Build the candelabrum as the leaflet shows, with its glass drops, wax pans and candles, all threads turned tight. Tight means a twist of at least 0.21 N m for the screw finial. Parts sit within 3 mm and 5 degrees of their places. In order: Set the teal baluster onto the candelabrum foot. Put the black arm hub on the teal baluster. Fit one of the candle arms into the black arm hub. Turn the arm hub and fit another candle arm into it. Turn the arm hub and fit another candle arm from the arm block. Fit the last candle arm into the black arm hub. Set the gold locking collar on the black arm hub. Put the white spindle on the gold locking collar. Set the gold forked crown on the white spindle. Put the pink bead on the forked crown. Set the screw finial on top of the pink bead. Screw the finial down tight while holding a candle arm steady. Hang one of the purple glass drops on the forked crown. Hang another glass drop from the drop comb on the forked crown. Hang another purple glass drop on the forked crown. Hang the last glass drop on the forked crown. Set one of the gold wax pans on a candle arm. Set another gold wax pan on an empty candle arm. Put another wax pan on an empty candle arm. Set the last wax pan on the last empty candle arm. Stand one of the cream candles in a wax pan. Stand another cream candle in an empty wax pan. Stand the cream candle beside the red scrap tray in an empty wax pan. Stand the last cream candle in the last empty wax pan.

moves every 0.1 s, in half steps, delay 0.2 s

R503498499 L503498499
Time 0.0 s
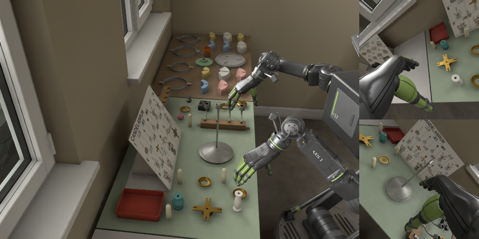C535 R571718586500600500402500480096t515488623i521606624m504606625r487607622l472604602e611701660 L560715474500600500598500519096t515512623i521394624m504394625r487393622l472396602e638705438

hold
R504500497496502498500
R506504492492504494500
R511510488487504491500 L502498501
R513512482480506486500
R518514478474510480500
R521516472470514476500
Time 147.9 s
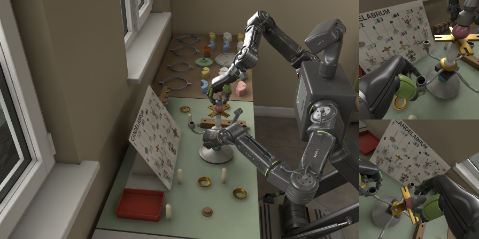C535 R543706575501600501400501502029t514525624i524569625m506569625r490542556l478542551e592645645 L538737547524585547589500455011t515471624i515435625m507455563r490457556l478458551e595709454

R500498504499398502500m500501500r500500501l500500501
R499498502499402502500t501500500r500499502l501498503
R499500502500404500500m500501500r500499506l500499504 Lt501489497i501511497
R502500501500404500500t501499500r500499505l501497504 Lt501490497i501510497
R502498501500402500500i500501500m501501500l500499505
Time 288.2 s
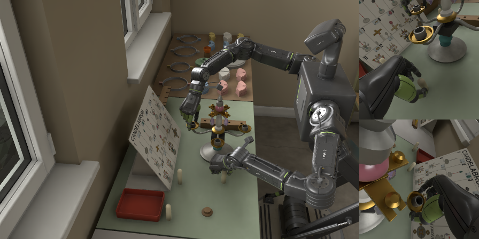C535 R514737578500600500454500411034t515514624i515579626m506545563r490543556l478542551e577679654 L545760529521594527579500438018t515477624i515430626m506457574r490460566l479461560e608708448

R501494503t500497500i500503500 Lt500496500i500507499
R503478504t500496500i500504500 Lt500496500i501506500
R503460508500502500500t500492500i500508500m500499504r500499502l500499502 Lt500496500
R501454538500504500500t500494500i500506500m500498507r500498506l500499503 Lt500497499i500502499l500500499
R499460573500508500500m500498508r500499504l501497504 Lt500491498i501508497m500500498r500500498l500500498
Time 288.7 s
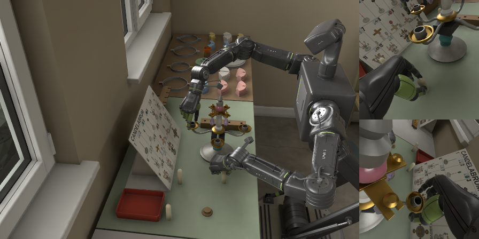C535 R514735579500600500453500412039t514510624i515583626m506545563r490543556l478542551e578679654 L544760528521594527579500438008t515471624i516439626m506457574r490460566l479461560e608708448

R498484593500508500500m500500506r501497504l501499505 Lt501485495i502514494m500500497r500500497l501500497
R499510596498508499500m500501504r501498504e525508557 L501492503t502484495i503515494m500500497
R500532592498510499500l500500503e524516555 L501476503t502483495i503516494m500500497r500500497l501499497
R500542589500510500500m500500502r500500502e524522550 L502458501m500500497r500500497
R501546588500508500500r499500502l500500502e520526544 L502440501m500500497l500500498
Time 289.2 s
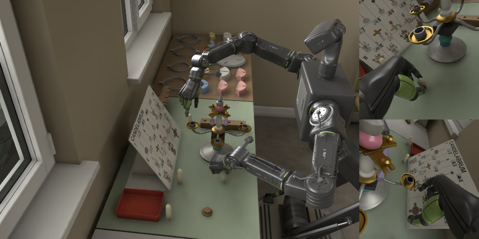C535 R513731599500600499447500415046t515505624i515588626m506544573r491539563l479539557e583677666 L544759529522594527579500438006t515469624i516440625m506457571r490460564l479461557e608708448

R499544587500508500500 L500424504m500500497r500500497l500500498
R498546589500508500500r500501501 L500412509
R498546584500508500500r500501501 L498404513m500500497r500500497l500499498e479486507
R501544561502506501500 L497400514
R502538532502504501500 L497400514t503484495m500500497r499499498l500499498
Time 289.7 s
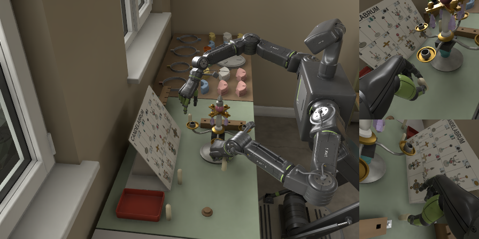C535 R512744623501600499440500420046t515505624i515588626m506544574r490540565l478539560e590684679 L544741530521594527579500438006t515469624i517440625m507456567r491460559l479460554e607705448

R502522510 L496402516
R501506503 L494406526
R502498501500500500500 L485430551m500499499r500499499
L479460572
L481490569
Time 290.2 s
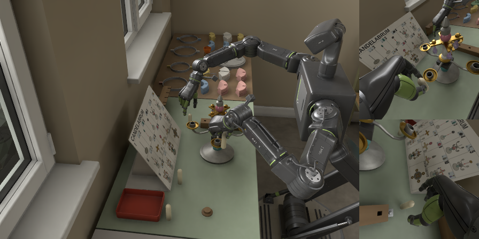C535 R512751629500600500438500421046t515505624i515588626m506544574r490540566l478539560e592689682 L542717534521594527579500438006t516469624i517440625m507456564r490459557l478459552e597702452

L487508547e466504528
L495514522r500499499l500500499e488502510
L502510505
R503496499 L503506499
hold
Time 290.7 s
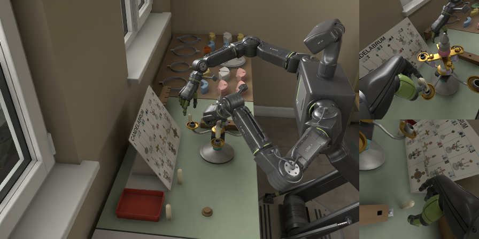C535 R512751629501600499438500421046t515505624i515588626m506544574r490540566l478539560e592689682 L538715548522594527578500438007t516469624i517440625m507455563r490458556l478458551e584703462

hold
hold
Rt501506500i500495500
R503502499t501512500i500489500
R503506499t500512500i500489500
R502510501t500511500i500489500 L502500501
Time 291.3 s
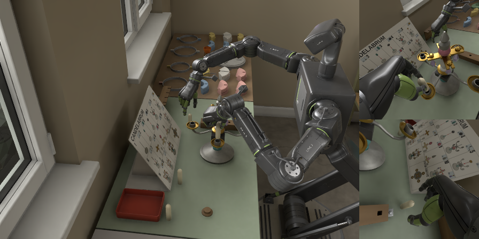C535 R512751629501600500438500421045t515506624i515587626m506544574r490540566l478539560e592689682 L538715548521594527578500438007t516469624i517440625m507455563r490457556l478459551e584703461

R502510501t500509500i500495500
R503510499t500501500i500494500 L503500499
R503510499t500502500 L503500499t504483495
R502510501i500496499 L503500499
R500508500t501508499i501492498m500500498r500500498l501500499 L501500498
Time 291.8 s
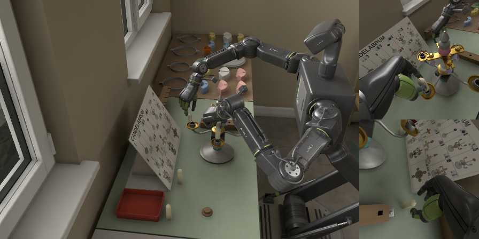C535 R512753629500600499438500421022t515521624i515573626m506544574r490540566l478539560e592691682 L538716548521594527578500438007t516469624i517440625m507455563r490457556l478459551e584704461

R500508500t500502499i500497499m500500499r500500499l501500500e497502496 L501500498
R502508501t500507499i500493499m500500498r500500498l500500498e497498496 L503500499
R503510499t499498501i499504501m500500501r500500501l500500501 L503500499
R503510499 L503500499
R503508499 L502500501
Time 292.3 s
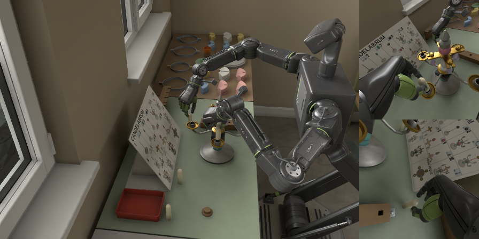C535 R512756629500600499438500421014t516525624i516566624m506543573r490540565l479539559e591691682 L538716547521594527578500438007t517469624i517440625m507455563r490457556l478459551e585704461

R502510501 L502504501
R502508501 L502508501
L502508501
L502508501
L502508501t501484495
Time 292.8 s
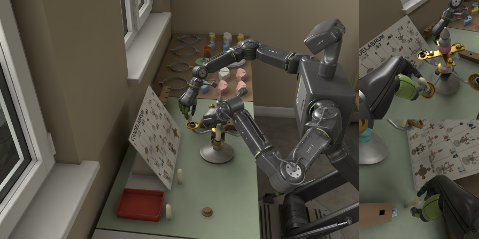C535 R512759629501600499438500421018t515524625i515570625m506543574r490540566l479539560e591693681 L538717547521594527578500438007t517469624i517440625m507455563r490457556l478459551e585704461

L504508502
L504510502
L502510501
L502508501
L502508501
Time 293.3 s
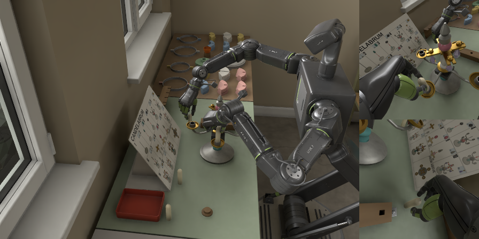C535 R512760629500600499438500421018t515524625i515570625m506543574r490540566l479539560e591693681 L538721547521594527578500438007t517469624i517440625m507455563r490457556l478459551e586705460

L502508501
L502506501
hold
hold
hold
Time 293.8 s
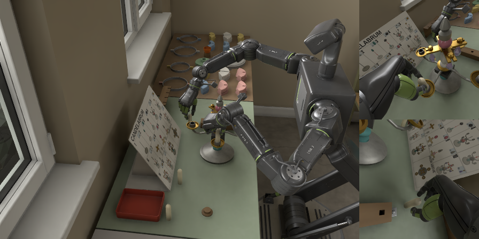C535 R512760629500600499438500421018t515524625i515570625m506543574r490540566l479539560e591693681 L538724547521594527578500438007t517469624i517440625m507455563r490457556l478459551e587706460

R502500501t500507500i500495500 Lt501491498i501509498
Lt500499500i500501500
R503500499t500507500i500495500 Lt500502500i500498500
Rt500506500i500495500 L503494499t500504500i500496500
Rt500505500i500495500 L500478496t500506500i500493500m500500502r500501502l500501501
Rt500501500i500497500 L493466487499500502500t499506500i499493500m500501506r500501504l500501503
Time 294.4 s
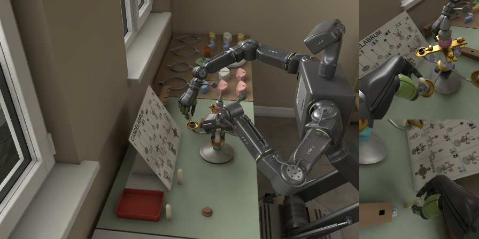C535 R512760629500600499438500421009t515531625i515565625m506543574r490540566l479539560e591693681 L538724547521594527578500438010t517471624i516438625m507455563r490457556l478459551e587706460

Rt501507498i501494498l500500499 L472486461496500504500t499503500m500500506l501502506
Rt501514495i502488496m500500497r500500497l500500497 L451516433492500507500m500500506r500501506
R502496501t502519493i503484494l501500497 L442532419489500508500t499500500m500500505
R503490499t502517494m500500497r500500497 L441534417489500508500m500501504r500500503l500500502
R505474498t502517494i503483494m500500497r500500497l501501498 L442534419489500508500m500500502r500500502l500500502
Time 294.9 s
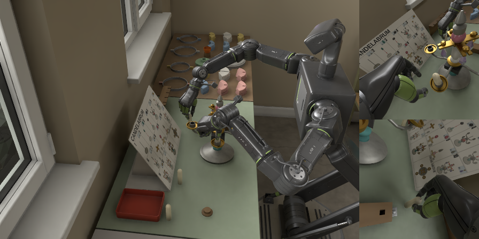C535 R512760629500600499438500421005t515533625i515563625m506544573r490540565l478539559e591693681 L532721539519595524578500438019t516477624i516430625m507456569r490459561l479461556e588705459

R509454496m500500497l501500498 L442534419491500509500m500500502r500500502
R523434485m500500497r500500497l500500498 L442534419491500509500l500500502
R540420473m500500497r500500497l500500498e520448514 L442532419489500508500r500500502e493502505
R548414468e522442514 L441532421489500508500e487500509
R548414466m500500497r500501497l500501498e522444509 L441532421488500510500
